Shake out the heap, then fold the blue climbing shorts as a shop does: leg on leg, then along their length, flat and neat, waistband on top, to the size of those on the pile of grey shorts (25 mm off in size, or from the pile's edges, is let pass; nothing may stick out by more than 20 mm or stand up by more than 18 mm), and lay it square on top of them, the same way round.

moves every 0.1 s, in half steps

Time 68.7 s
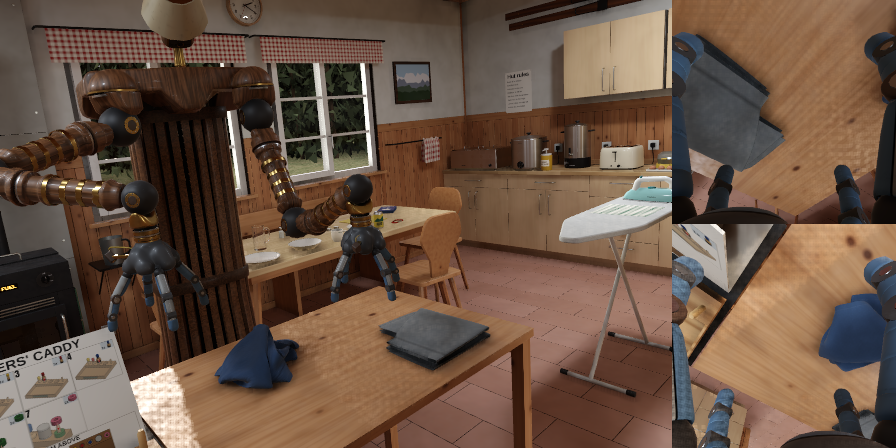C511 R386599533500600500583500556195t500390679i609500679m500609679r391500679e285507552 L515613584500600500417500444195t500610679i610500679m500390679r390500679e462577667

R501498503 L501498503
Li503500499r497500499
Li513500495r487500495
Li523500489r477500489
Li525500486r475500486
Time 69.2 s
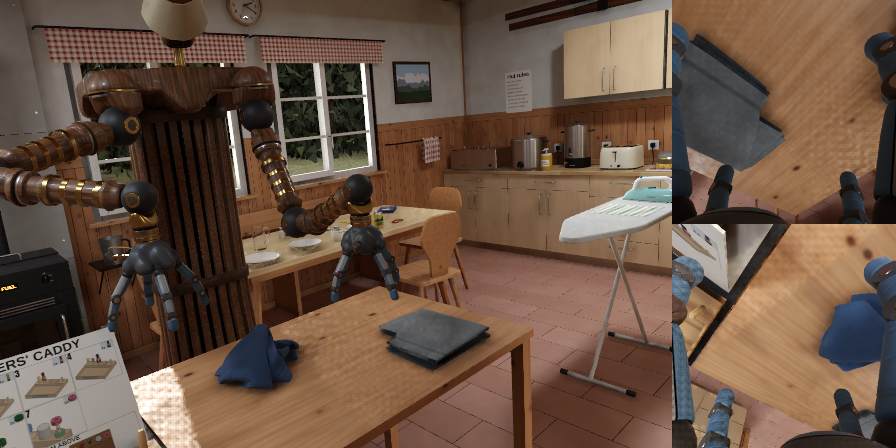C511 R386599533500600500583500556195t500390679i609500679m500609679r391500679e285507552 L515613584500600500417500444195t500610679i626500672m500390679r374500672e462577667

Li523500484r477500484
Li516500488r485500488
Li510500492r490500492
hold
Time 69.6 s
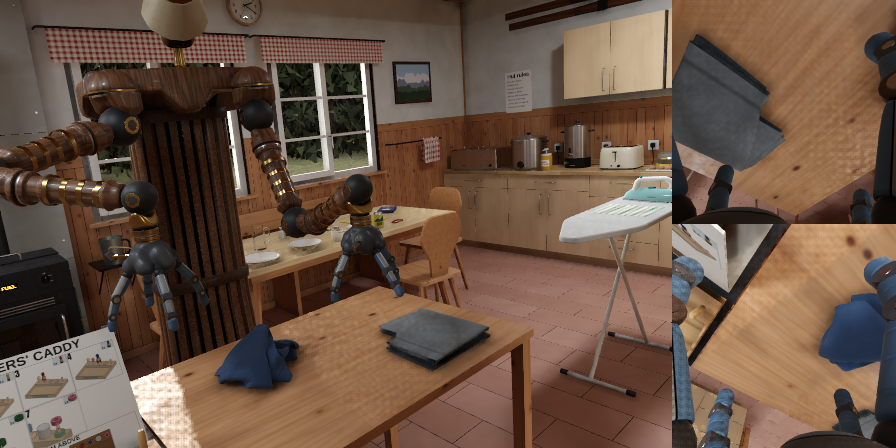C511 R386599533500600500583500556195t500390679i609500679m500609679r391500679e285507552 L515613584500600500417500444195t500610679i645500658m500390679r355500658e462577667

Lt500499500m500501500
L498498504500504500500t500494500m500506500e491498491
L493500506500510500500t500489500m500512500e473500483
L487502509500516500500t500488500m500512500e455500479
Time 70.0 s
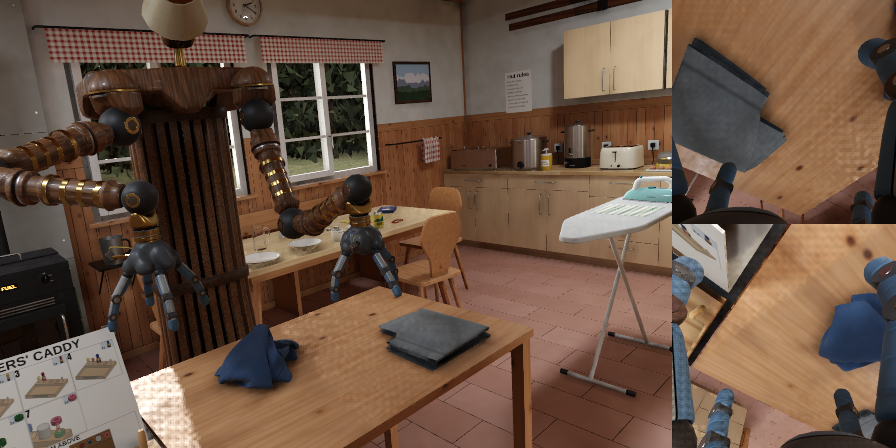C511 R386599533500600500583500556195t500390679i609500679m500609679r391500679e285507552 L514613584500600500414500449182t500601679i646500658m500399679r354500657e459577666

L481502513500524500500t500491500m500511500e446500479
L478502514500528500500t500494500m500511500e449500482
R500498504 L478504514500528500500t500495500m500511500e458502487
L481504513501528498500t500495500m500511500e463500489
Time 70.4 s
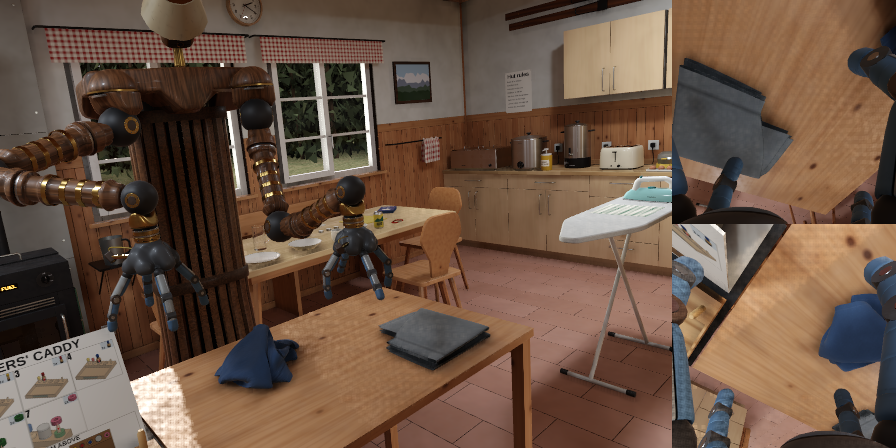C511 R386599533500600500583500556195t500390679i609500679m500609679r391500679e285507552 L509614586500600500405499468160t500592679i646500658m500412679r354500657e448578663

L481502513501528498500t500493500m500511500e467500491
L479500512500526500500t500492500m500511500e469498492
L479502512502526501500t500492500m500511500e472500493
L479502512502528501500t500492500m500510500e474500494
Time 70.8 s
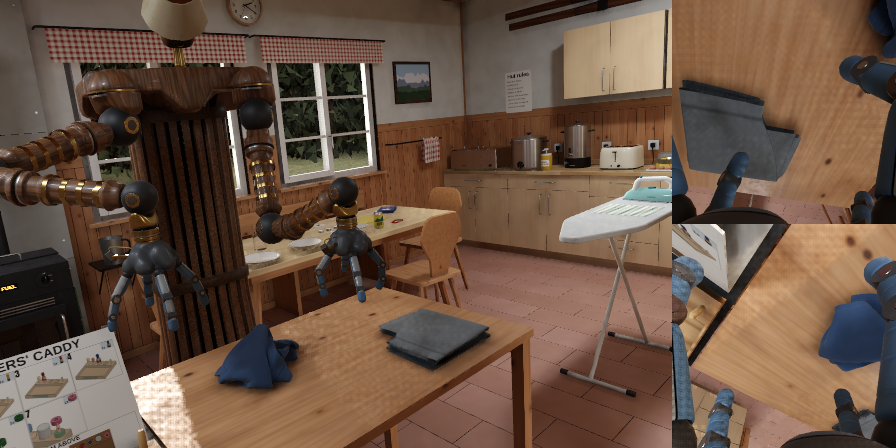C511 R386599533500600500583500556195t500390679i609500679m500609679r391500679e285507552 L504615589500600500401500489138t500583679i646500658m500425679r354500657e440579663

L481504513500528500500t500492500m500505500e473500496
L481502513500528500500t500492500m500504500e472500498
L478502514500528500500t500492500e475500497
L478502514502526501500t500503500e477500498
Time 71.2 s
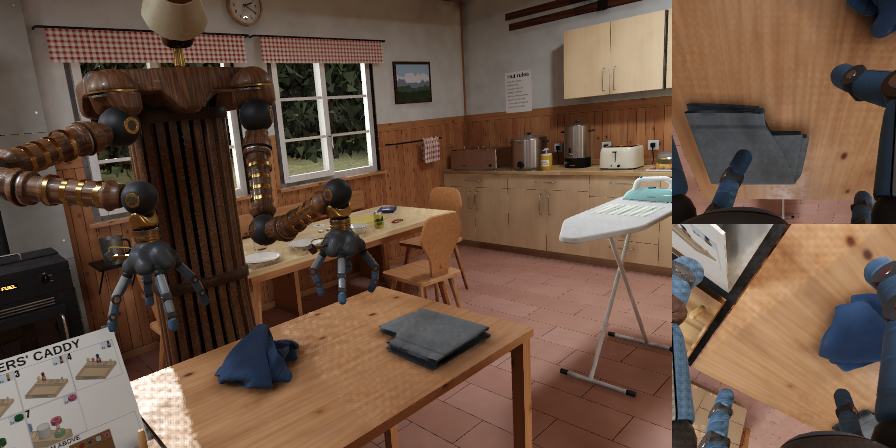C511 R386599533500600500583500556195t500390679i609500679m500609679r391500679e285507552 L500615591500600499401500511124t500574679i646500658m500430679r354500657e434580664

L481502513503526499500t500493499i497500503m500516498r503500503e477500498
L479502512500528500500t500498500i501500500m500501500r499500500e476500500
L479502512500528500500t500496500m500498500e478500500
L481502513500528500500t500498500r499500499e478498500
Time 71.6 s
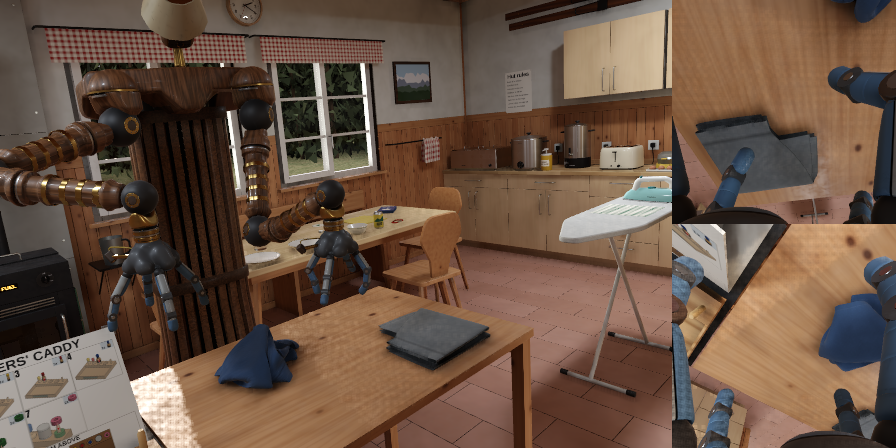C511 R386599533500600500583500556195t500390679i609500679m500609679r391500679e285507552 L495616593500600500405500532119t500572679i645500658m500433679r354500658e429581665

L481504513502528501500e478498500
L479502512502526501500e479500501
L479502512500526500500e479500503
L479502512500528500500r498500498e479500503
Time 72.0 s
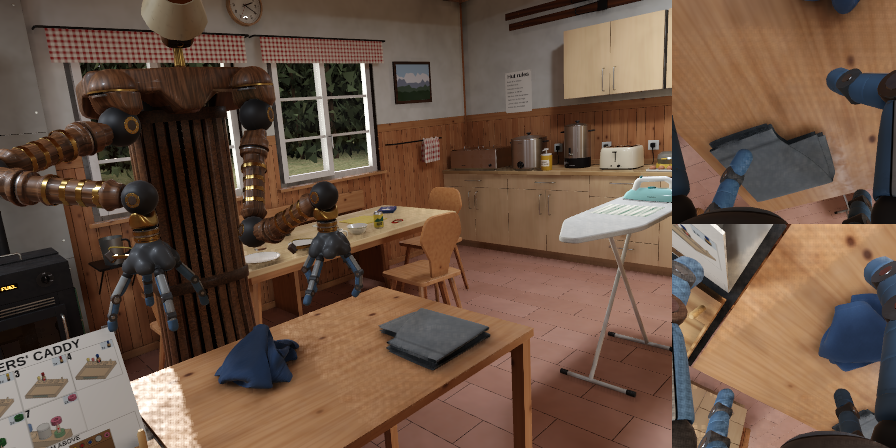C511 R386599533500600500583500556195t500390679i609500679m500609679r391500679e285507552 L490617595500600500415500552119t500570679i645500658m500431679r356500659e424582667

L478502514500528500500e481500502
L480502515500528500500e481500502
L481502513502528501500e481500502
L479502512502528501500e481498502
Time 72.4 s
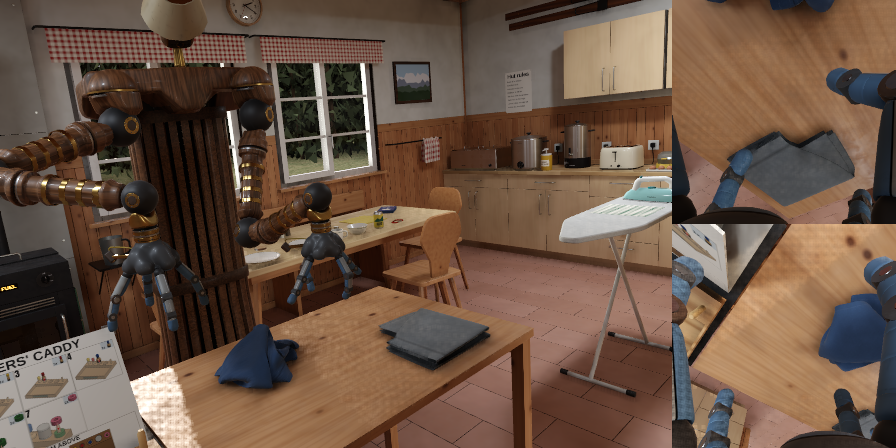C511 R386599533500600500583500556195t500390679i609500679m500609679r391500679e285507552 L486618598500600500428500570119t500570679i645500658m500431679r356500659e420583670

L479504512500526500500e480500504
L478504514500526500500e481500507
L480502515500528500500e484500506
L481502513500528500500e484500506
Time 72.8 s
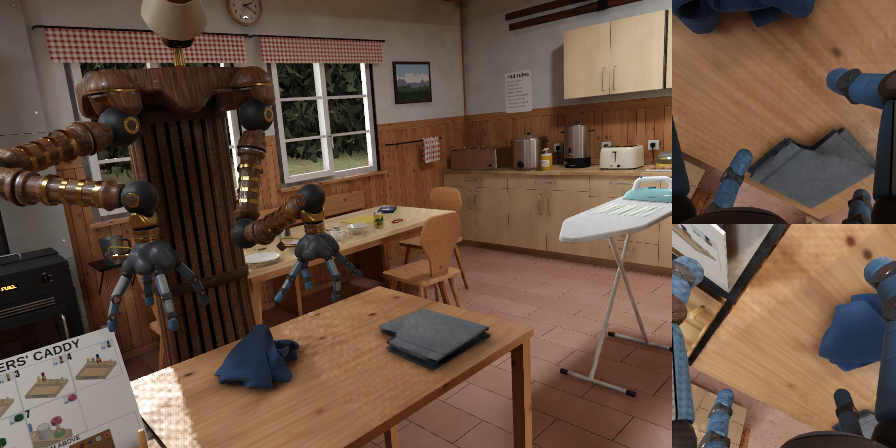C511 R386599533500600500583500556195t500390679i609500679m500609679r391500679e285507552 L481618600500600500445500583119t500570679i645500658m500431679r356500659e415583673

L479504512502528501500e483500503
L479502512502528501500e483498503
L479502512500526500500e484498506
L478502514500526500500e483500508
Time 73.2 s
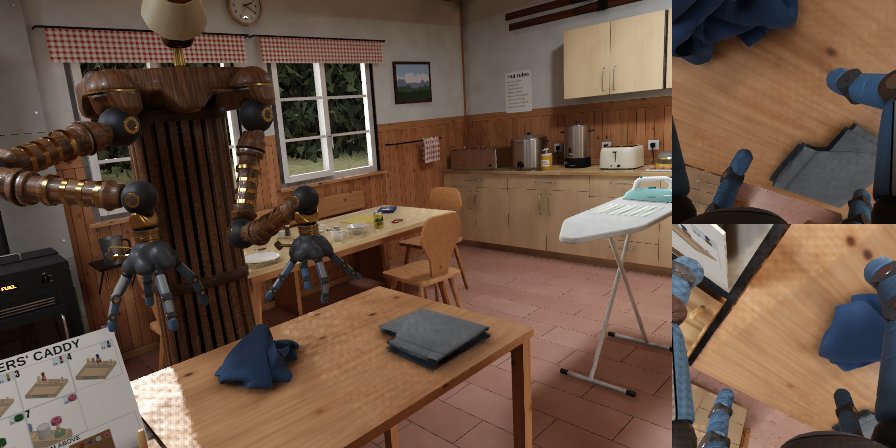C511 R386599533500600500583500556195t500390679i609500679m500609679r391500679e285507552 L476619602500600500464500593119t500570679i645500658m500431679r356500659e412584676

L478502514500528500500e484500506
L481502513500528500500e486500507
L481502513502528501500e486498507
L478504514502528501500e486498507
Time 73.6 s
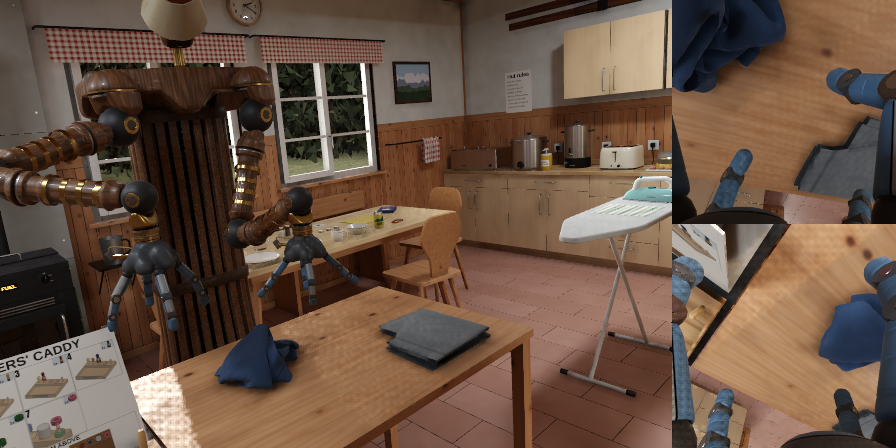C511 R386599533500600500583500556195t500390679i609500679m500609679r391500679e285507552 L471620604500600500485500599119t500570679i645500658m500431679r356500659e408585679

L478504514499528502500e487500509
L481502513499526502500e487502509
L481502513500526500500e488500507
L478502514502528501500e487500509
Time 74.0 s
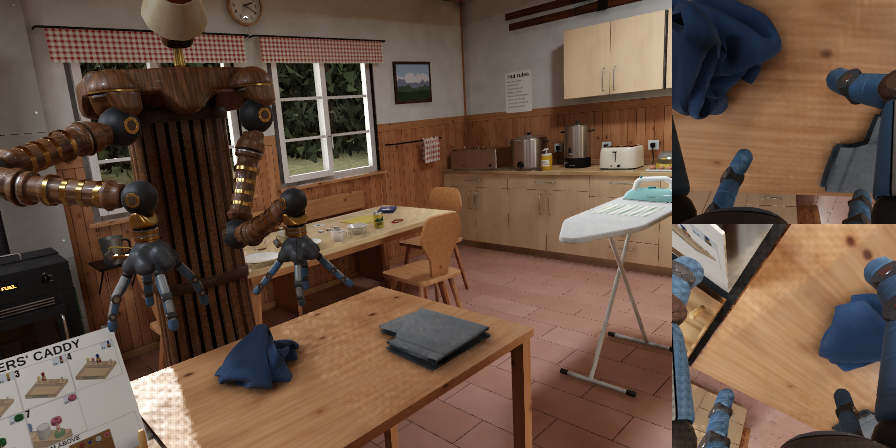C511 R386599533500600500583500556195t500390679i609500679m500609679r391500679e286507552 L467621607500600500506500600119t500570679i645500658m500431679r356500659e406586683

L478502514502528501500e489500510
L479502512500528500500e489500510
L479504512500528500500e488500512
L478504514500528500500e489500510
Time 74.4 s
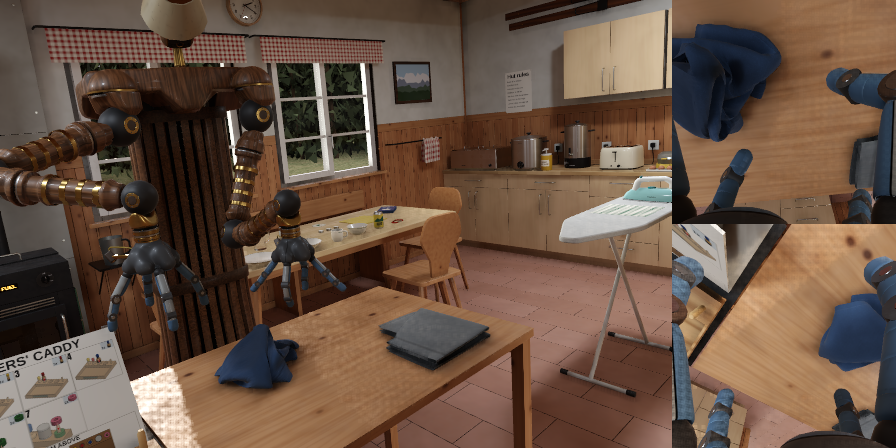C511 R386599533500600500583500556195t500390679i609500679m500609679r391500679e286507552 L462622609500600500528500596119t500570679i645500658m500431679r356500659e403586687

L480502515500528500500e489500510
L483502512502524501500e492500507
L487502509502516501500e496500505
L492500507500510500500e496500500
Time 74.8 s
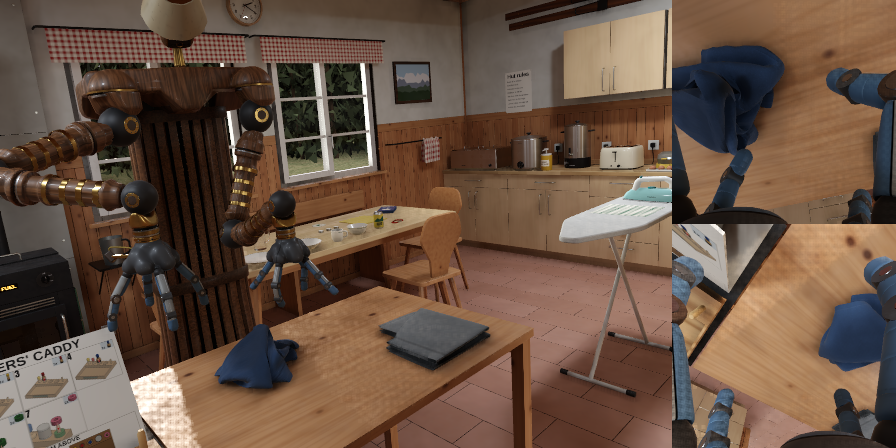C511 R386599533500600500583500556195t500390679i609500679m500609679r391500679e286507552 L458622611500600500543500590119t500570679i645500658m500431679r356500659e402587691

Le497498496
hold
L499500502
hold
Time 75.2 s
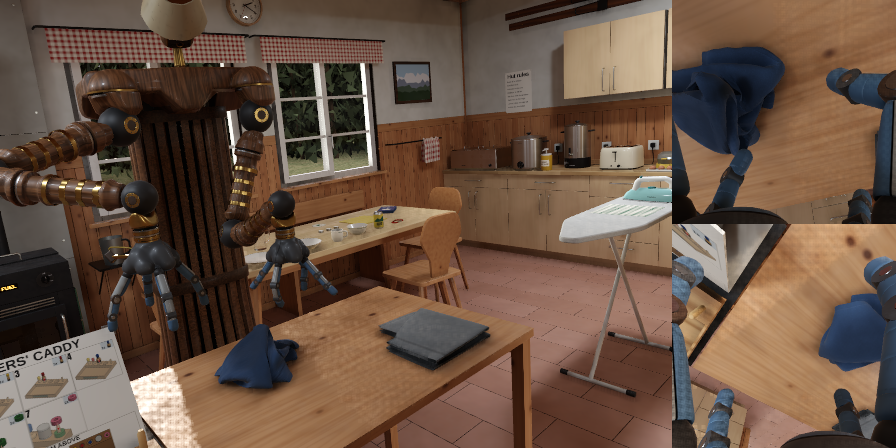C511 R386599533500600500583500556195t500390679i609500679m500609679r391500679e286507552 L458622610500600500544500590119t500570679i645500658m500431679r356500659e401587691

Ri503500499r497500499
Ri513500494r487500494
Ri523500489r477500489
Ri526500486r474500486
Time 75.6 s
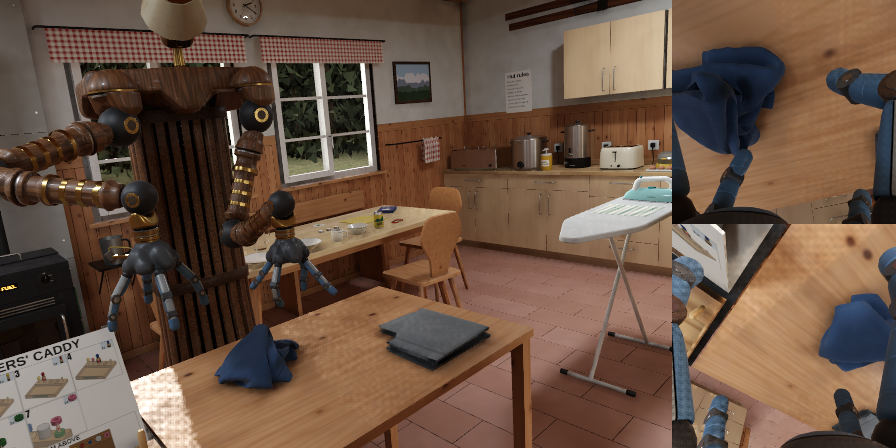C511 R386599533500600500583500556195t500390679i625500672m500609679r375500672e286507552 L458622610500600500544500590119t500570679i645500658m500431679r356500659e401587691

Ri523500486r477500486
Ri516500488r484500488
hold
hold
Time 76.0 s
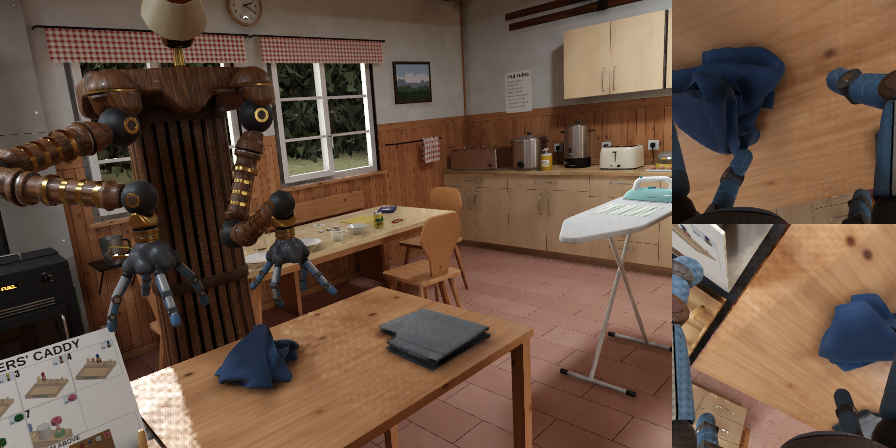C511 R386599533500600500583500556195t500390679i645500659m500609679r355500659e286507552 L458622610500600500544500590119t500570679i645500658m500431679r356500659e401587691

R502500505t500501500i502500498r498500498
R510506516500502500500t500506500m500494500
R519516529t500511500m500489500
R531530541500504500500t500512500m500489500
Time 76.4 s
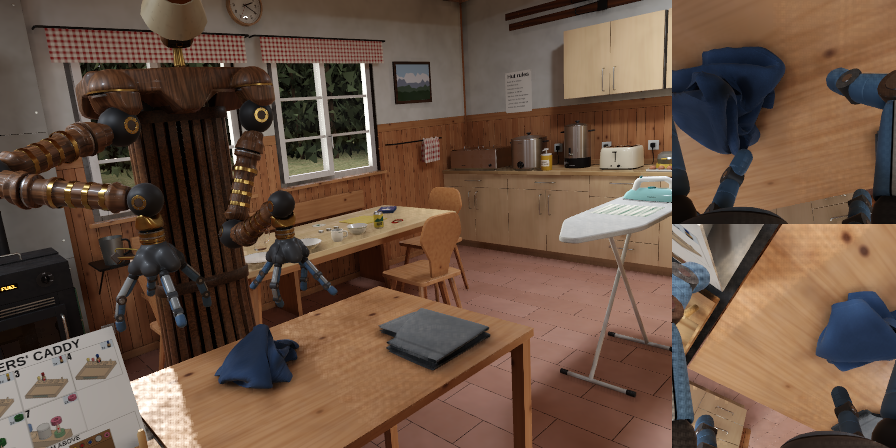C511 R389602537500600500584500554183t500399679i646500658m500601679r354500658e287509552 L458622610500600500544500590119t500570679i645500658m500431679r356500659e401587691

R538540551500506500500t500509500m500489500
R539546554497506501500t500506500m500489500
R537548553497506501500t500505500m500489500
R534550549500508500500t500505500m500489500e538538500
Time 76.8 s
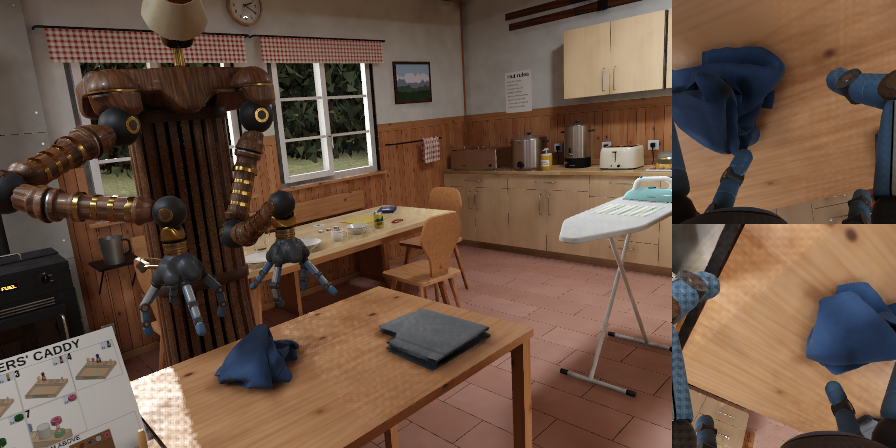C511 R397613548500600500587500550161t500408679i646500658m500588679r354500657e295518552 L458622610500600500544500590119t500570679i645500658m500431679r356500659e401587691

R534550545501508498500t500507500m500489500
R533552542500506500500t500507500m500489500
R531554541500506500500t500508500m500489500
R529556538500506500500t500508500m500489500
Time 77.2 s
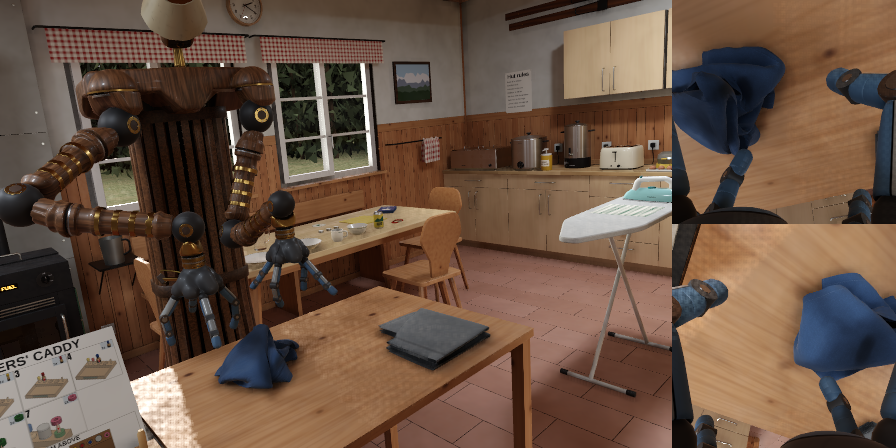C511 R404625557500600500589500545140t500416679i646500657m500576679r354500657e303527553 L458622610500600500544500590119t500570679i645500658m500431679r356500659e401587691

R526556534498506499500t500508500m500489500
R525556532498506499500t500508500m500488500
R524558529500506500500t500508500m500488500
R523560526500504500500t500508500m500488500e532536513
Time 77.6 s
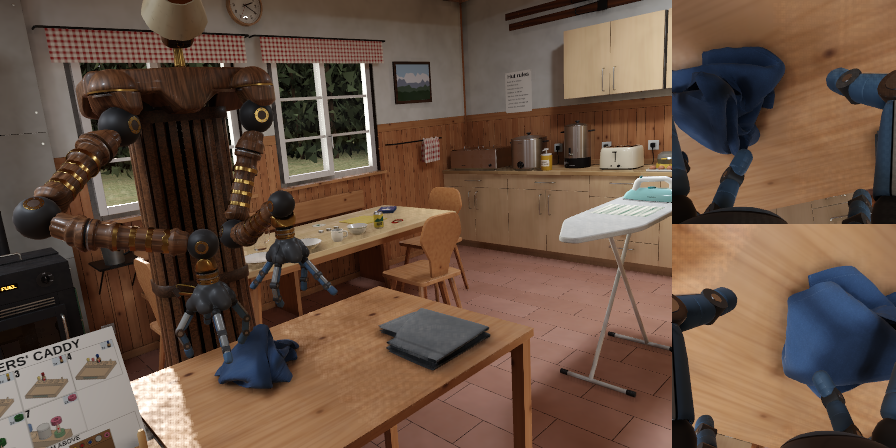C511 R410638563499600500591501541116t500426679i646500657m500562679r354500657e310537556 L458622610500600500544500590119t500570679i645500658m500431679r356500659e401587691

R520562523498502499500t500509500m500487500e529532514
R517566521t500511500m500487500e527534517
R516566518t500512500m500487500e526536519
R511554514t500512500m500487500e522530515
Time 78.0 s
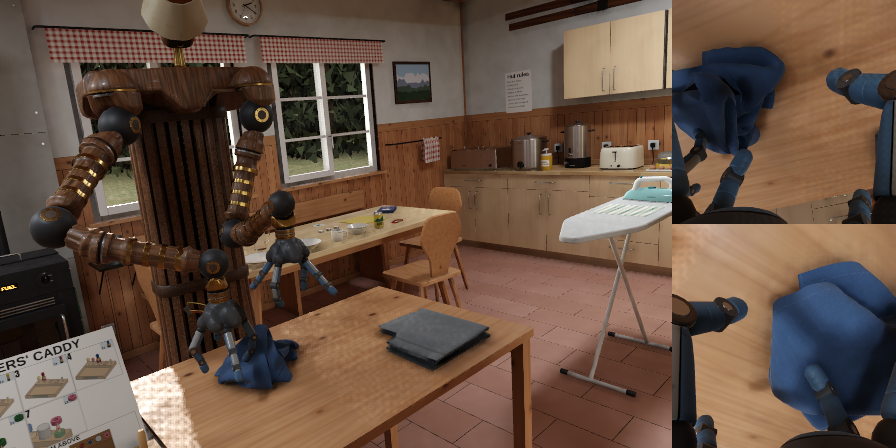C511 R413653567499600500591501541088t500439679i646500657m500547679r354500657e316544560 L458622610500600500544500590119t500570679i645500658m500431679r356500659e401587691

R508538511t500513500m500488500e515520511
R504518506t500513500m500494500
R501506503t500513500m500495500
Rt500513500
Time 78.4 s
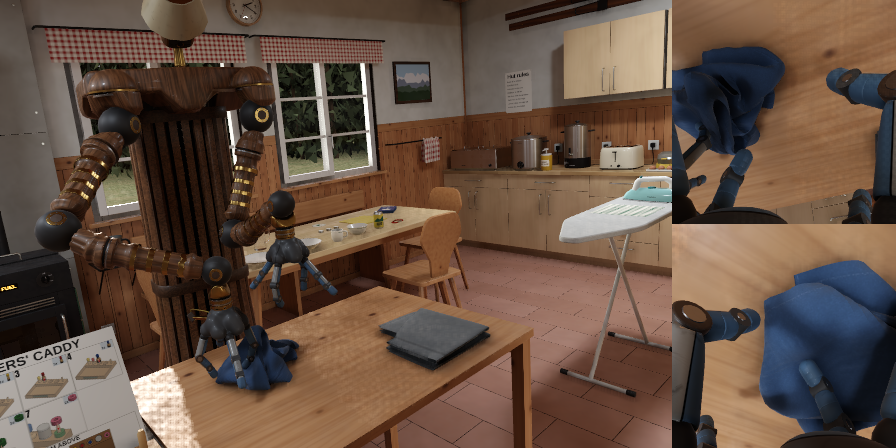C511 R414657567500600500591500541063t500455679i646500657m500538679r354500657e318547561 L458622610500600500544500590119t500570679i645500658m500431679r356500659e401587691

Rt500504498i499500501m500491497r501500501
Rt500512495i494500505m500477491r506500505
R501498503t500503499i501500500m500497499r499500500
R500496504t500510498i497500503m500492497r503500503
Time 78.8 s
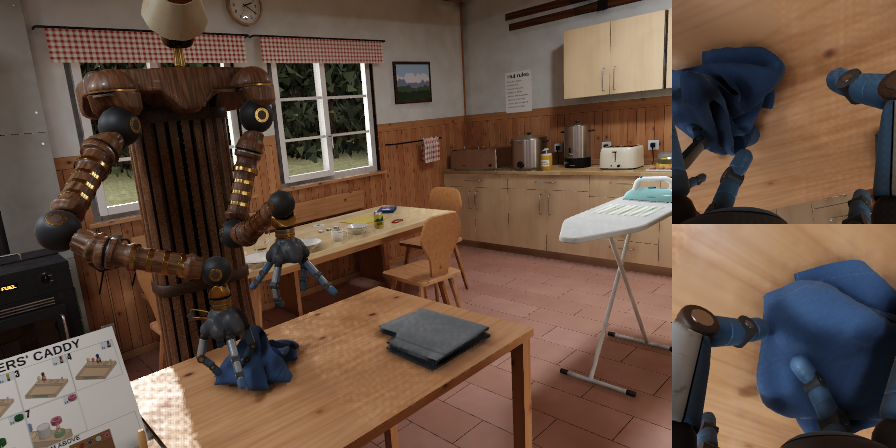C511 R414657567500600500591500541041t500465677i643500660m500526675r357500660e318547561 L458622610500600500544500590119t500570679i645500658m500431679r356500659e401587691

R502496505t500498503i503500497m500515505r497500497
Rm500514504
R501498503m500512504
Ri503500497m500507502r497500497
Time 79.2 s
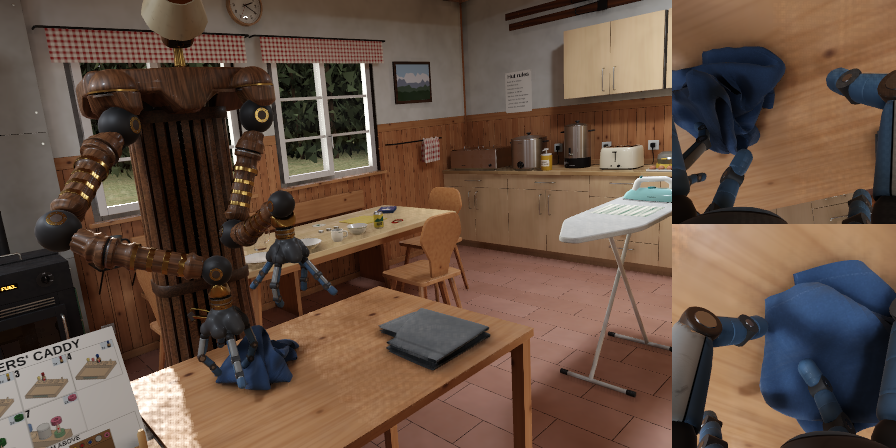C511 R414657568500600500591500541055t500463679i641500662m500538679r359500662e318547561 L458622610500600500544500590119t500570679i645500658m500431679r356500659e401587691

Rt500499500i503500497r497500497
Ri503500497r497500497
hold
Ri503500497r497500497
Ri503500498m500501500r497500498
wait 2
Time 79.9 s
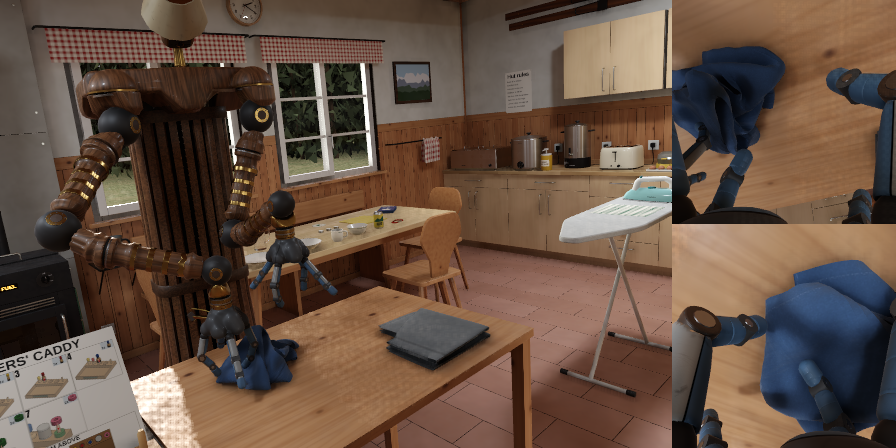C511 R414657568500600500591500541056t500463679i640500663m500538679r360500663e318547561 L458622610500600500544500590119t500570679i645500658m500431679r356500659e401587691

Ri506500495m500501501r494500495
hold
Rm500500501
hold
hold
Rm500501500
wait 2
R501502503m500501500
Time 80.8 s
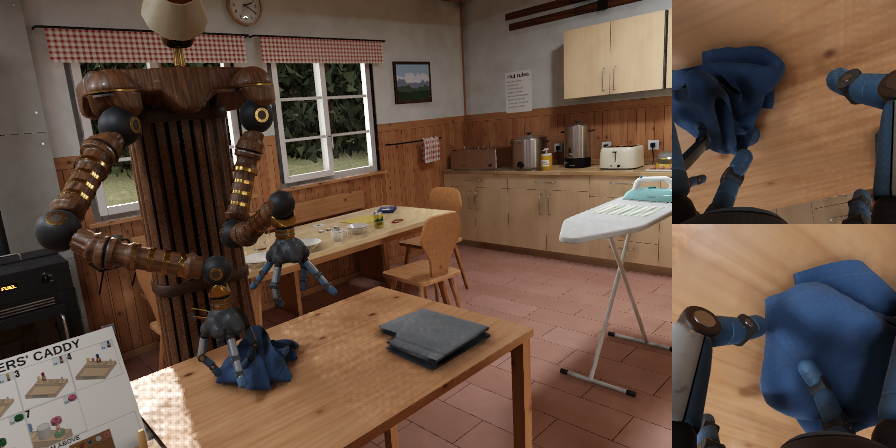C511 R414657568500600500591500541055t500463679i645500659m500537679r355500659e318547561 L458622610500600500544500590119t500570679i645500658m500431679r356500659e401587691

R501506503
R503510504
R503510504
R500510504
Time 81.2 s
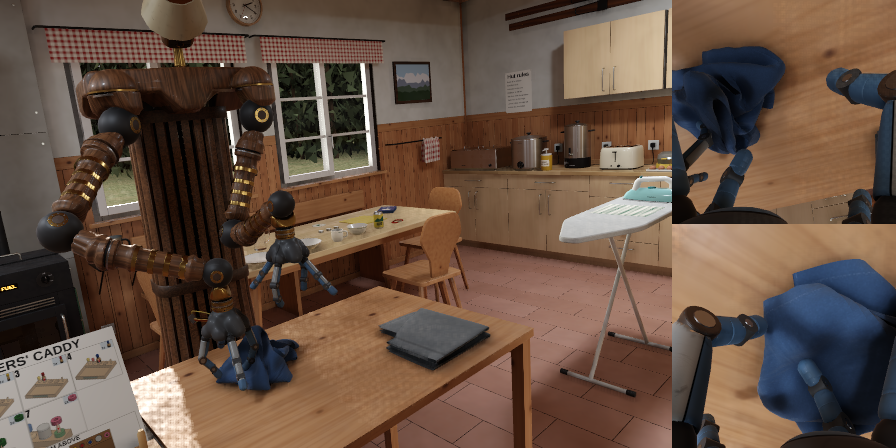C511 R415659568500600500591500541054t500463679i645500659m500537679r355500659e319548562 L458622610500600500544500590119t500570679i645500658m500431679r356500659e401587691

R500510504
R501510503
R501512503
R501512503m500503501
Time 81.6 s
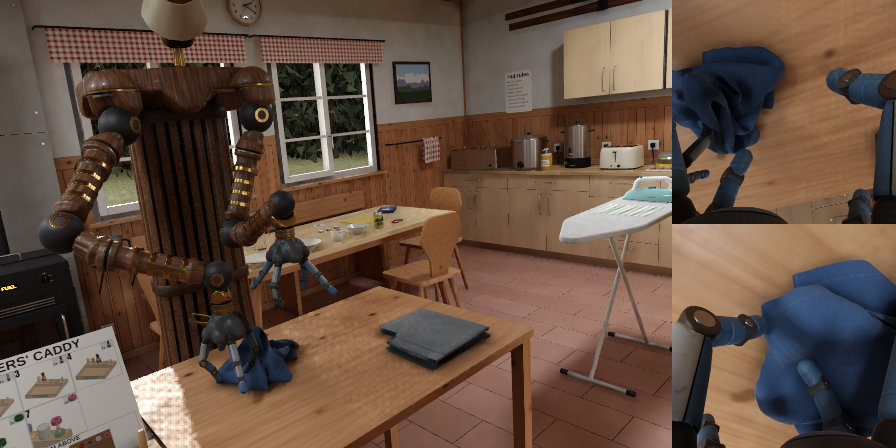C511 R415661568500600500591500541054t500463679i645500659m500536678r355500659e319549562 L458622611500600500544500590119t500570679i645500658m500431679r356500659e401587691

R500512504
R501498503500500500500
hold
Rm500504502
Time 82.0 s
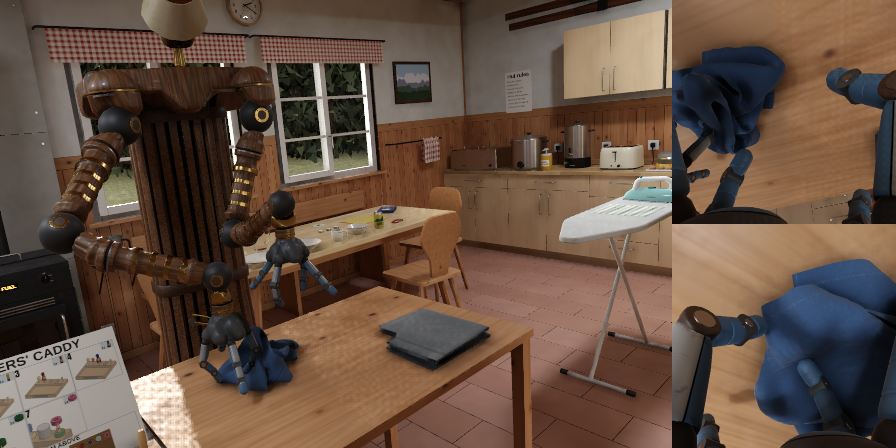C511 R415661568500600500591499540054t500463679i645500659m500536678r355500659e319549563 L458622610500600500544500590119t500570679i645500658m500431679r356500659e401587691

hold
Rm500504502
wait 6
R500500504t500504500m500498501
Rt500505500m500496500
Rt500505500m500495500
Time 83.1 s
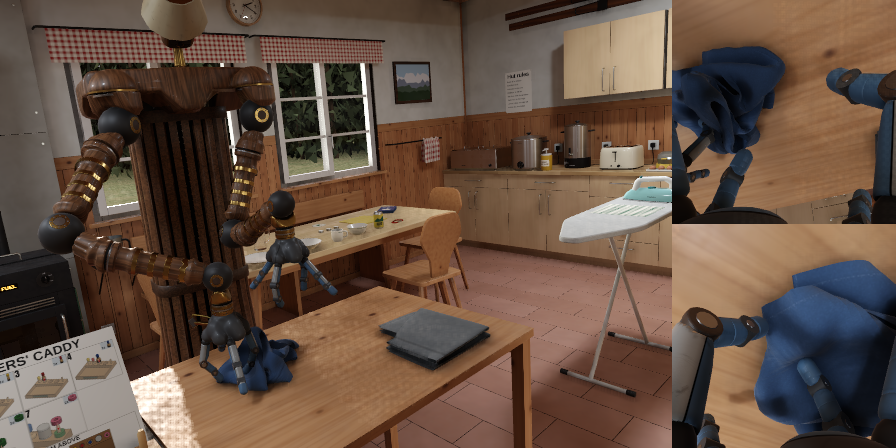C511 R415661568500600500591500540050t500466679i645500659m500535679r355500659e319549563 L458622610500600500544500590119t500570679i645500658m500431679r356500659e401587691

Rt500505500m500495500
R500502504t500505500m500495500
Rt500505500m500495500
Rt500505500m500495500
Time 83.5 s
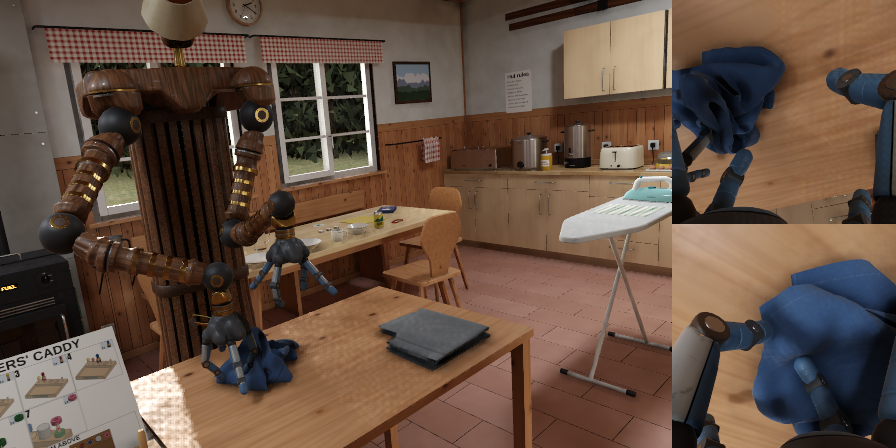C511 R415662568500600500591500540039t500472679i645500659m500530679r355500659e319550563 L458622611500600500544500590119t500570679i645500658m500431679r356500659e401587691

Rt500505500m500495500
R499502502t500505500m500495500
Rt500505500m500495500
Rt500505500m500495500
